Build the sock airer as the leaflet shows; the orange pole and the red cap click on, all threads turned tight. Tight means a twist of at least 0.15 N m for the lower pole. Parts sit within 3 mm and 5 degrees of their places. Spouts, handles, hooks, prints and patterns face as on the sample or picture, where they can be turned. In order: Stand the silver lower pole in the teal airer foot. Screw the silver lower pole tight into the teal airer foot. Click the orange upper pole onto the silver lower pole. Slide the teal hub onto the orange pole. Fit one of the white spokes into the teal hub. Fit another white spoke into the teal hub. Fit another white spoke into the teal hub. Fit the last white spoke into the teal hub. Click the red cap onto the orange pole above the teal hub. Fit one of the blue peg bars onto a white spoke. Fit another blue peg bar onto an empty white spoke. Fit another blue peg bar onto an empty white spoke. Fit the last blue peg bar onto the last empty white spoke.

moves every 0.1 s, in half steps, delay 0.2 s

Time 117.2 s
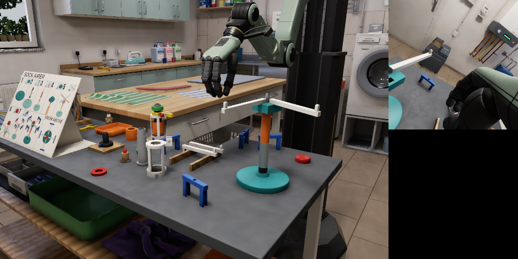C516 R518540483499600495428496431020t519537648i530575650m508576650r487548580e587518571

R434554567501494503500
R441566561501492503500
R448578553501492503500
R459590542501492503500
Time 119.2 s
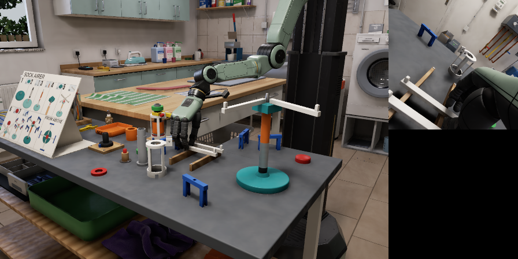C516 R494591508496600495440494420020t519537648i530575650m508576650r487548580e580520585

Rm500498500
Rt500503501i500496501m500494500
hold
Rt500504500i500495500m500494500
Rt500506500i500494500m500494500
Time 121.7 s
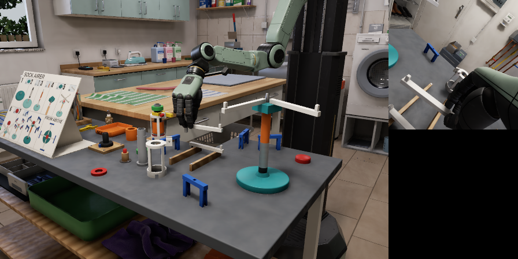C516 R496568506498600495455494411006t519542649i531568650m508567650r486551568e579520585

R556422453501462498500
R565434447501462496500
R570442443501462496500
R574448438501464496500
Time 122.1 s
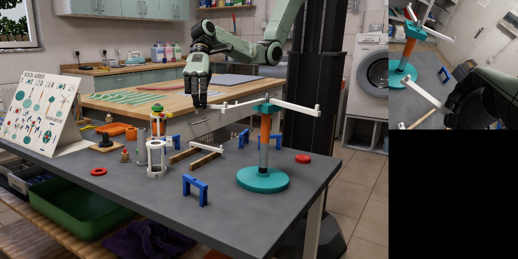C516 R507550497500600495481495402006t519542649i531568650m508567650r486551568e576517580

R575452436501464496500
R575454436501462496500
R576456439501462496500
R574454438501464496500
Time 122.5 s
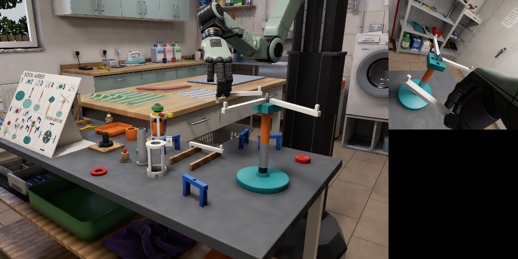C516 R523539484503600497509497400006t519542649i531568650m508567650r486551568e574513571

R575456436501464496500
R577458437501464498500
R577466437501464498500
R573482442501466498500
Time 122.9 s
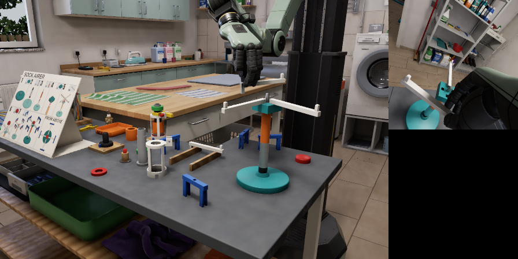C516 R540529470505600499537498407006t519542649i531568650m508567650r486551568e572506559

R564500449501470498500
R537516469501480498500
R512524490501492498500
R500518500
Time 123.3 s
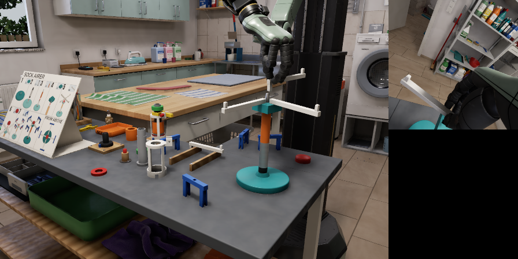C516 R555527458505600502558499419006t519542649i531568650m508567650r486551568e574499548

hold
hold
hold
R500506500498498499500
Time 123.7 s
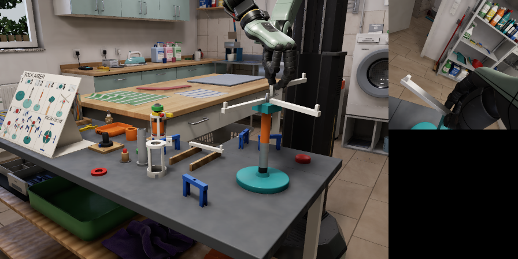C516 R555530458506600502560498420006t519542649i531568650m508567650r486551568e574499547

R499514502
R499514504
R499508502499500502500
R500506500
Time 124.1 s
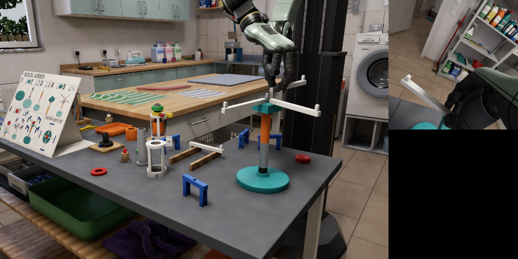C516 R555532458506600502560498420006t519542649i531568650m508567650r486551568e574499547

R502508501
R500508500
R500508500
hold
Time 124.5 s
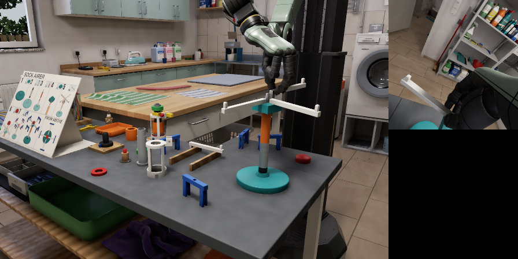C516 R555533458505600501560498420006t519542649i531568650m508567650r486551568e575500548

hold
hold
R500510500
R499516502498500499500
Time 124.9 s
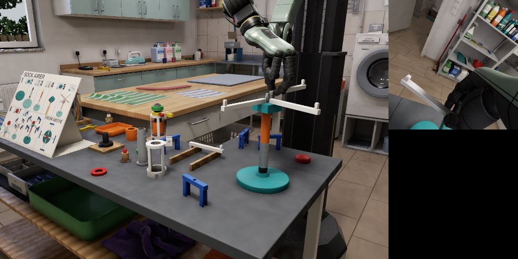C516 R555534458505600501560498420006t520542649i531568650m508567650r486551568e575500548

R499522502496500499500
R497526501496500499500
R497526501497500497500
R498526499
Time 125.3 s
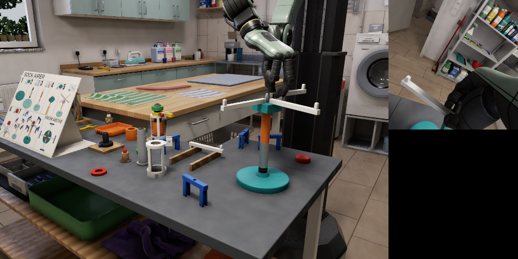C516 R556536458505600499560496420006t520542649i531568650m508567650r486551568e576501549

R498520499
R498514499500500500500
hold
hold
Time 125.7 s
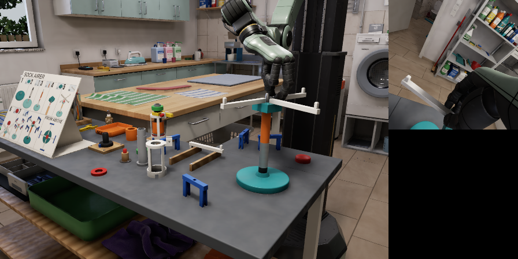C516 R556538459506600497560494420006t520542649i531568650m508567650r486551568e576502550

R498506499
R501500498501502498500
R501500496501508498500
R503500497500516500500
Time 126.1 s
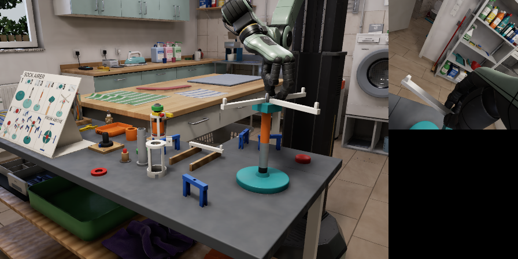C516 R556538458506600497560494420006t520542649i531568650m508567650r486551568e576503550

R504500495500528500500
R505500491500536500500
R504502489500538500500
R504502489500538500500
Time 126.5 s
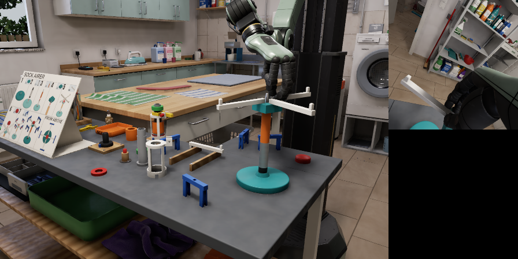C516 R556538457506600497546494412006t520542649i531568650m508567650r486551568e578505553

R504500491500538500500
R502500490498538499500
R502502488498538499500
R502502490500538500500
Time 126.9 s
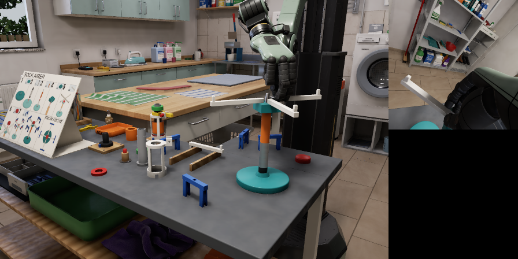C516 R557538455505600495519494402006t520542649i531568650m508567650r486551568e584510556

R500500489500536500500
R498502489500536500500
R498500489500538500500
R498500489499538502500
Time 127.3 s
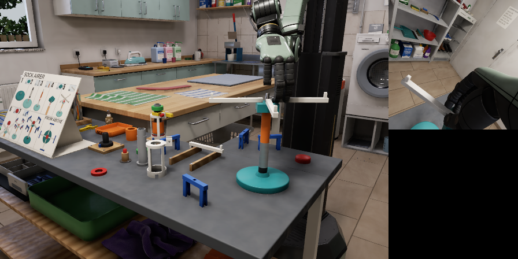C516 R557538453504600494490494401006t520542649i531568650m508567650r486551568e589512559

R498502489499538502500
R497502490500538500500
R497500490500538500500
R495500490500536500500
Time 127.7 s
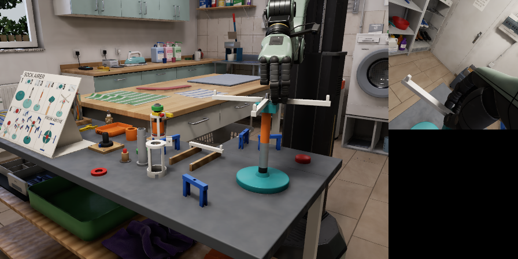C516 R556538450501600493461494408006t520542649i531568650m508567650r486551568e593513558

R495502492500528500500
R498500495500520500500
R499500497500512500500
hold
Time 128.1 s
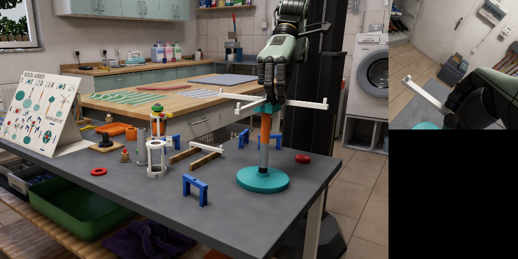C516 R555538449500600493440494420006t520542649i531568650m508567650r486551568e596513556

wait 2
Rt501513496i498493498m500494497
Rt500499500i500499500m500499500
Ri500501500m500501500
hold
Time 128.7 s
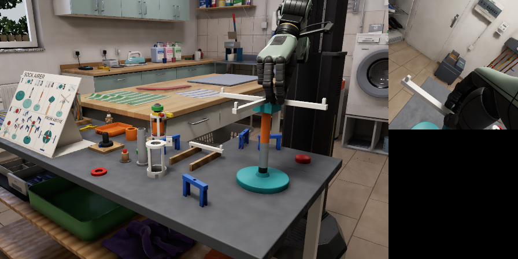C516 R555538448499600493437494423006t520542649i531568650m508567650r486551568e596512555

Rt500501500i500501500m500501500
Rt500500499i500501500m500501500
Rt500496500i500505500m500505500r500500501
Rt500494499i500507499m500508499r500498506
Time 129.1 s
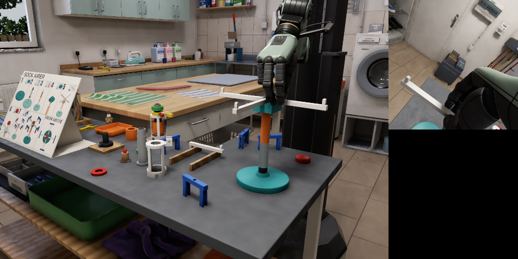C516 R555538448499600493437494422010t519540649i531570650m508569650r486551568e596512555

Rt500494500i500505500m500506500r500499506
Rm500503500r500499507
Rt500497500r500499506
Rr500499505
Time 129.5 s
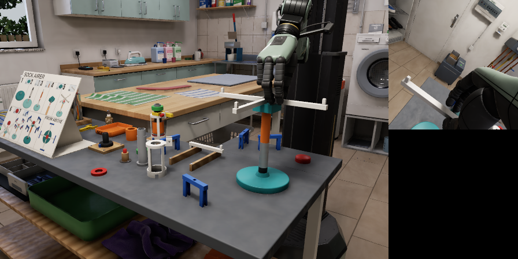C516 R555538448500600493437494422022t519534648i531576650m508576650r486550573e596512555

Rt501499501r500499503
hold
Rt501501501
hold
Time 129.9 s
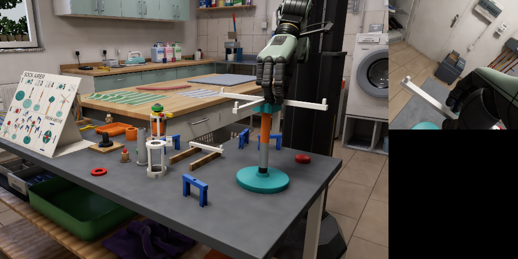C516 R555538448500600493437494422024t519533649i531576650m508576650r487549579e596512555

R500494500t500501500
R500482500t500501500
R499464504t500502500
R498448512t500502500
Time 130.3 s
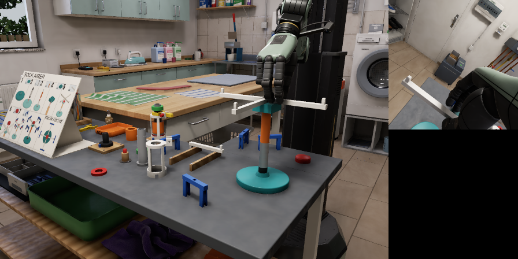C516 R555537448500600493437494422023t520534649i531576650m508576650r487548579e596512555

R492452538
R483474573502498501500
R479500597
R478518605502500501500
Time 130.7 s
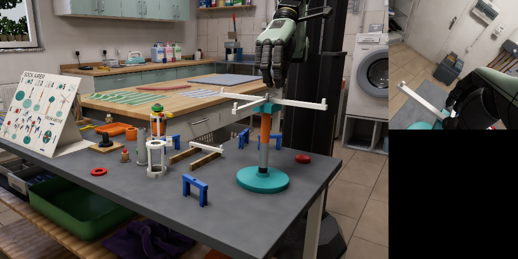C516 R553527454499600493437494422021t520536649i531576650m508576650r487548579e595512555

R474530603502500501500
R471534600
R462536595
R452538589502500501500
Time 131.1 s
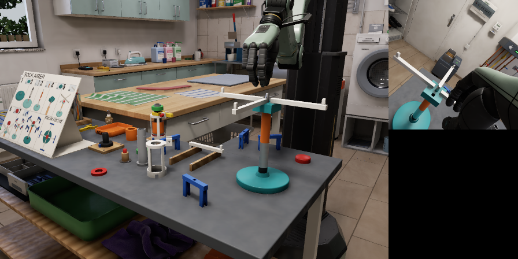C516 R548531477498600493438493422021t520536649i531576650m508576650r487548579e596520571

R441538583
R431536575502498501500
R422536565
R416536554
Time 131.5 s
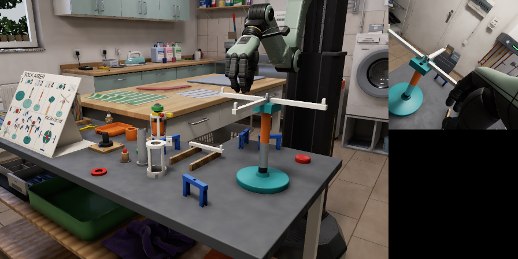C516 R537539496498600493438493422021t520536649i531576650m508576650r487548579e599525586

R412536546501500503500
R410542541
R416554535
R429568531501500503500
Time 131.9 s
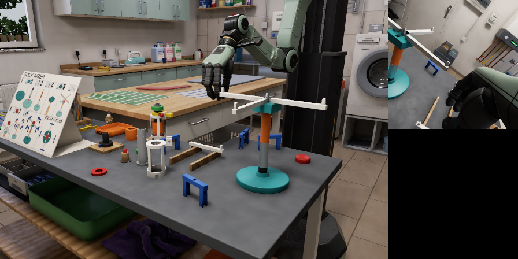C516 R518547508498600494439494421021t520536649i531576650m508576650r487548579e595525590

R441582525
R457592518501500503500
R472598513
R485596507
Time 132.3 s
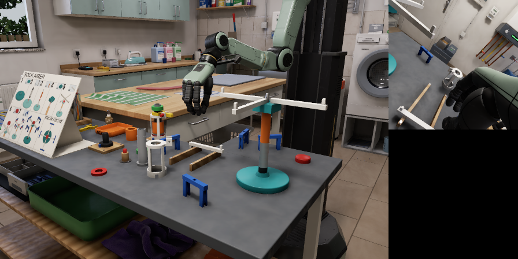C516 R503564514497600494439494421021t520536649i531576650m508576650r487548579e590524591

R493580502501500503500
R500554500
R503530499
hold
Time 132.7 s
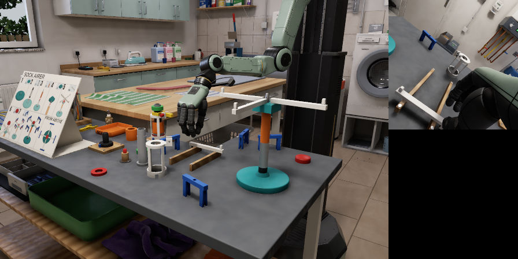C516 R499582516497600495440494421021t520536649i531576650m508576650r487548579e589524591

hold
hold
hold
R500506500
R502514501
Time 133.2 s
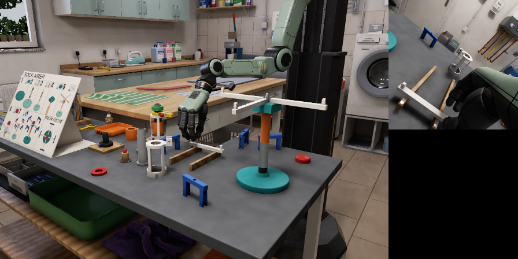C516 R499585516496600495440494421021t520536649i531576650m508576650r487548579e589524591

R502520501
R502524501
R500520500
R498514499
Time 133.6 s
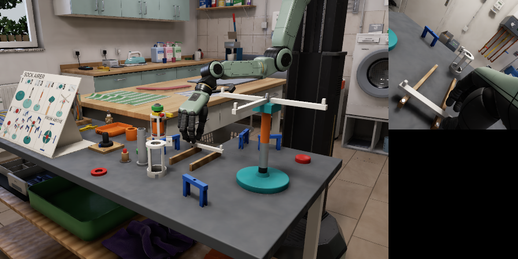C516 R500588516496600495440494421021t520536649i531576650m508576650r487548579e589524591

R500508500
hold
Rt499503500i500497500m500498500
Rt499506500i500494500m500494500
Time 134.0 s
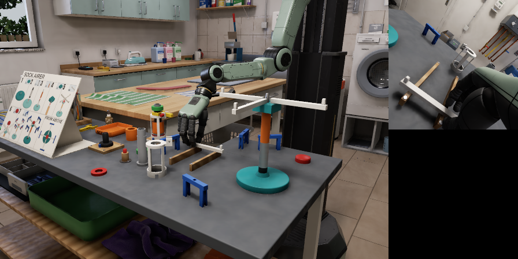C516 R500590516496600495440494421021t520536649i531576650m508576650r487548579e588523591

Ri500493500
Rt500507499i499493499m500494499
Rt500507499i499493499m500494499
Rt500501500i500498500m500499500
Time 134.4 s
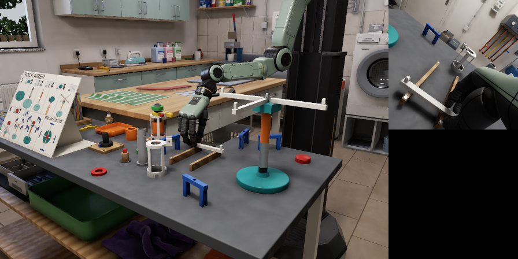C516 R500590516496600495440494421013t519539649i531571651m508571650r487548579e588523591

Rt501511496i499495498m499497498r500500499
Rt502521492i498491496m499493496r500500497
Rt503527490i497488495m499489495r500500496
Rt503525491m499489495
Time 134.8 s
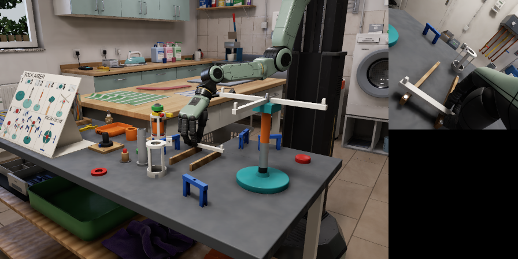C516 R500591516496600495440494421008t519541649i531568650m508569650r487548579e588523591

Ri498487495r500500497
Rr500500497
Rr500500497
R500498500m500488494r500501497
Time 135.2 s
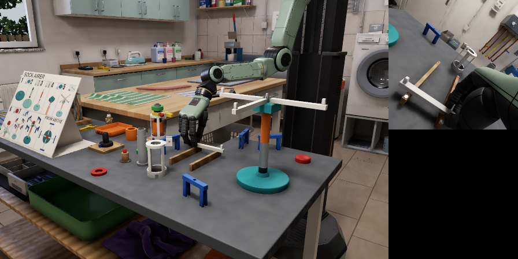C516 R500591516496600495440494421006t519543648i531568650m508569650r487548575e589523591

R500486500
R500472500r500501497
R500454500500496500500
R503438499500490500500
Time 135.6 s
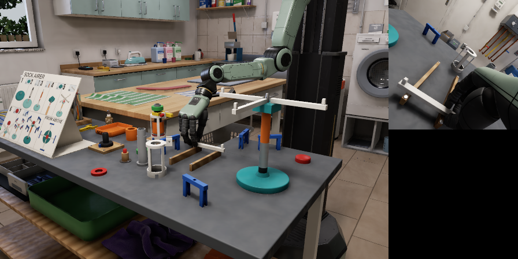C516 R500590516496600495440494421006t519543648i532568650m509569649r487549571e589524591

R507422498500480500500t504524491r500501498
R514410497499470497500
R526406493499464497500
R538410489501462498500
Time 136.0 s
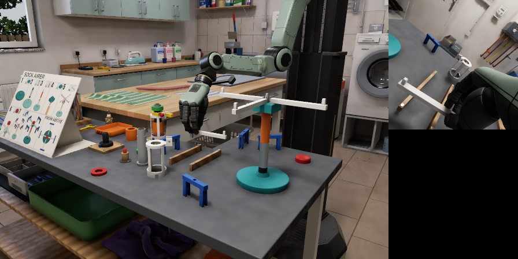C516 R501577516496600495446493416006t519543648i532568650m509569649r487550568e589524591

R553418484501462498500
R567428480499462497500
R579440476499462497500
R584450474500462496500
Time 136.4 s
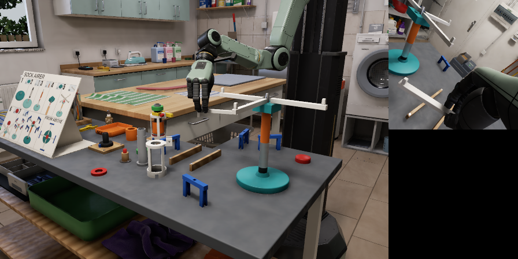C516 R509557514498600494471493404006t519543648i532568650m509569649r487551567e586523590

R585456468501462496500
R583458461501462496500
R578458450500462496500
R570456439499462497500
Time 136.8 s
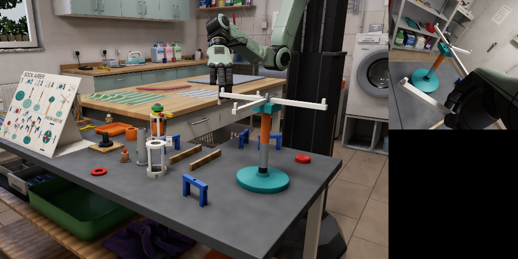C516 R527545508500600493499493400006t519543648i532568650m509569649r487551567e587522588

R561456429500462496500
R550456423500464496500
R540458415501464498500
R532460409501462498500
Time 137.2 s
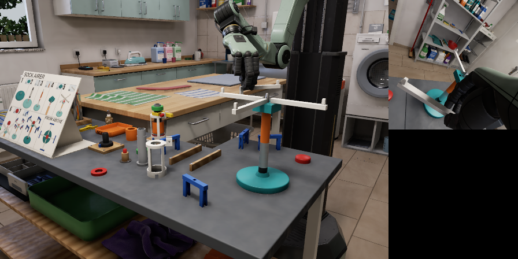C516 R543536495504600494528493404006t519543648i532568650m509569649r487551567e583519578

R526464407499462497500
R526470407499464497500
R524488413499468497500
R519508426499470497500
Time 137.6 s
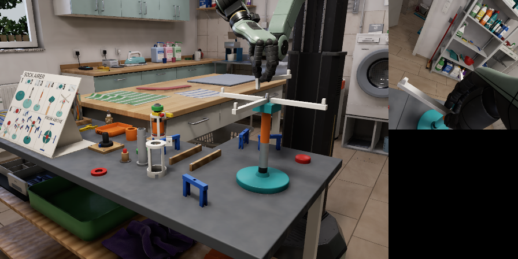C516 R550527476506600496554494416006t519543648i532568650m509569649r487551567e575509561

R511522455498480499500
R502526484497490501500
R500518500
hold
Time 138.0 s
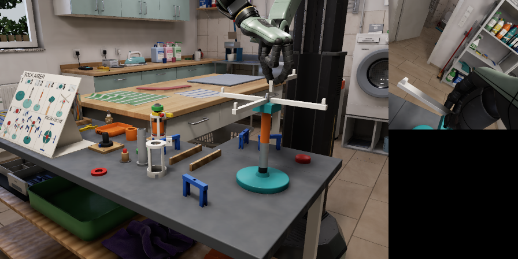C516 R554528460508600499571493430006t519543648i532568650m509569649r487551567e572497547

hold
hold
R496510499503502499500
R496516500504502500500
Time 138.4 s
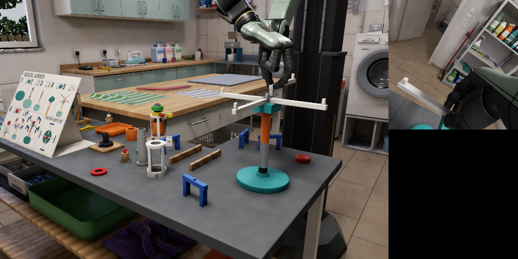C516 R554530460508600498572493431006t519543648i532568650m509569649r487551567e572498547

R497514501
R500508500
R500506500
R500508500
